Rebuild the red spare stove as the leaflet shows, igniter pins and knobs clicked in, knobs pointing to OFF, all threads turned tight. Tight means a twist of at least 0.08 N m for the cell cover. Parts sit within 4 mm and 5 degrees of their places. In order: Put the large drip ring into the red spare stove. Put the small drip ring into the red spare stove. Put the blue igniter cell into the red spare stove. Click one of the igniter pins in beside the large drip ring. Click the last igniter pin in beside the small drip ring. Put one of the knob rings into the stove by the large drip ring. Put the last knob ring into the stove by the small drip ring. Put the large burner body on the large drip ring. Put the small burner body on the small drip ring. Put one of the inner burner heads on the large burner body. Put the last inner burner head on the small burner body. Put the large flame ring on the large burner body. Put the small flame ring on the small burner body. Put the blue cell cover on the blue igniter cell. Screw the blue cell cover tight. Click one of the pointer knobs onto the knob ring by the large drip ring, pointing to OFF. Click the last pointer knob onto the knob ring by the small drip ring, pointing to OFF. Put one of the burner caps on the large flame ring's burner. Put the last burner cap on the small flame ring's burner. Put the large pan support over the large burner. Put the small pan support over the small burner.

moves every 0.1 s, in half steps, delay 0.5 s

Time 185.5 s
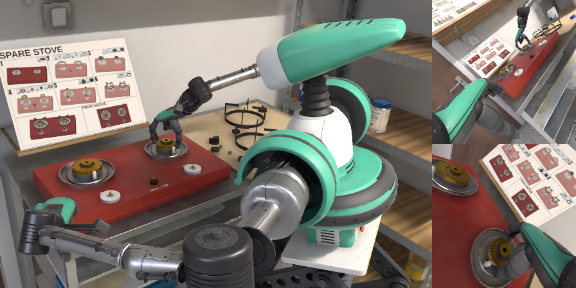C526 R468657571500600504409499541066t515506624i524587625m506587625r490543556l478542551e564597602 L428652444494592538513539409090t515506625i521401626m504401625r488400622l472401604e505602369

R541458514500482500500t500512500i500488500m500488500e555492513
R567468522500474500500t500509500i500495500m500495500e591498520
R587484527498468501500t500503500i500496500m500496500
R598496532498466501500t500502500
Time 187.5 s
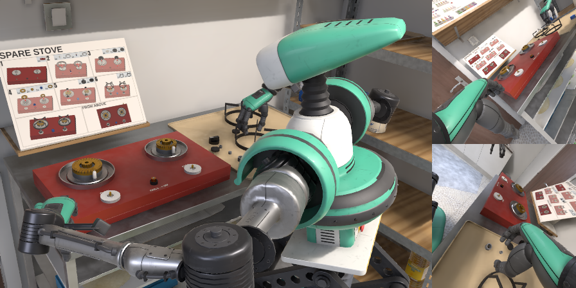C526 R541652594498600501412499452041t515519624i524575626m506575625r490540566l479539560e639622583 L428652444494592539513539409090t515506625i521401626m504401625r488400622l472401604e505602369

R569544523501470496500e507500489
R548550516501476496500e508478497
R526546508499484496500e505474502
R510534503e501492502
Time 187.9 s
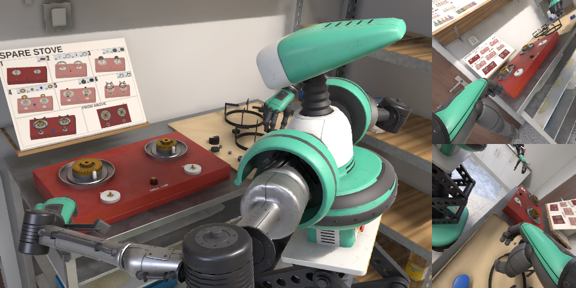C526 R562655601498600500428499431041t515519624i524575626m506575625r490540566l479539560e645625575 L428652444494592538513539409090t515506625i521401626m504401625r488400622l472401604e505602369

R503518501502498499500
hold
hold
hold
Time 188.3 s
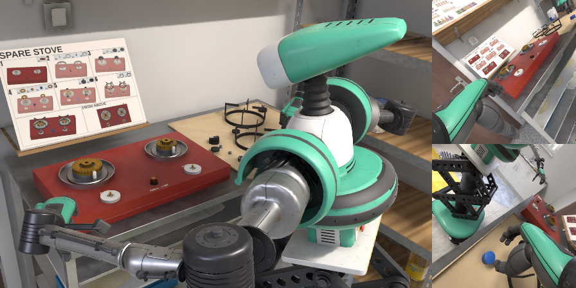C526 R578664605499600500445500416041t515519624i524575626m506575625r490540566l479539560e647624572 L428652444494592538513539409090t515506625i521401626m504401625r488400622l472401604e505602369

R501508502
R501518504
R501522504499500498500
R501522502
